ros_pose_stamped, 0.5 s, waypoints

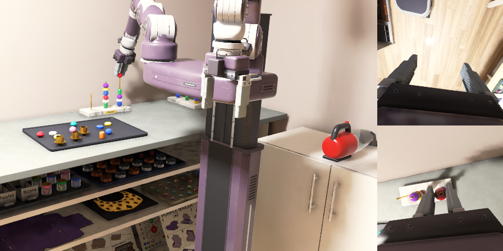R -178 -770 193, -1 -45 -89, -100 3 0, 27. L 323 364 309, 0 0 -100, 0 100 0, 94. Base. Camera 1077 1025 534, -67 -69 -26, -72 69 5
right_pose: {position: {x: -0.1781, y: -0.7699, z: 0.1931}, orientation: {x: 0.677, y: -0.699, z: 0.160, w: 0.164}}
right_gripper: {position: 0.0270}
left_pose: {position: {x: 0.3234, y: 0.3645, z: 0.3088}, orientation: {x: 0.000, y: -1.000, z: 0.000, w: 0.000}}
left_gripper: {position: 0.0940}
base: {forward: 0.0000, left: 0.0000, turn_left: 0.000}

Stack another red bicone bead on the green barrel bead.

right_pose: {position: {x: -0.1781, y: -0.7702, z: 0.1632}, orientation: {x: 0.684, y: -0.692, z: 0.162, w: 0.163}}
right_gripper: {position: 0.0188}
left_pose: {position: {x: 0.3236, y: 0.3648, z: 0.3086}, orientation: {x: 0.000, y: -1.000, z: 0.001, w: 0.001}}
base: {forward: 0.0001, left: 0.0000, turn_left: 0.001}
